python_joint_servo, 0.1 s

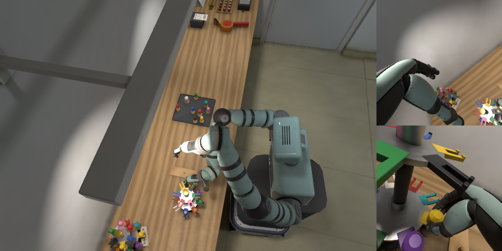R joints 116 21 -111 97 72 -65 160, 516 91 106, 10 33 -94, 97 -23 2, 21, tips 12 22 105, 17 54 105, 3 55 105. L joints 151 46 -83 49 149 -131 85, 487 113 641, 0 0 -100, -100 0 0, 81, tips 13 10 103, 18 -89 104, 3 -90 105. Torso joints 224. Base. Camera 405 470 1498, 11 -49 -87, -99 -11 -6
right.servo_j([2.033, 0.361, -1.942, 1.686, 1.251, -1.139, 2.792])
right.gripper.move(0.021)
right.move_thumb(0.012, 0.022, 0.105)
right.move_index(0.017, 0.054, 0.105)
right.move_middle(0.003, 0.055, 0.105)
left.servo_j([2.631, 0.795, -1.440, 0.858, 2.600, -2.281, 1.478])
left.gripper.move(0.081)
left.move_thumb(0.013, 0.010, 0.103)
left.move_index(0.018, -0.089, 0.104)
left.move_middle(0.003, -0.090, 0.105)
torso.move(0.224)
base.move(0.000, 0.000, 0.000)

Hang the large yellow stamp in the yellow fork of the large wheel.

right.servo_j([2.039, 0.343, -1.945, 1.681, 1.284, -1.172, 2.828])
right.gripper.move(0.006)
right.move_thumb(0.013, 0.033, 0.102)
right.move_index(0.017, 0.047, 0.103)
right.move_middle(0.003, 0.052, 0.104)
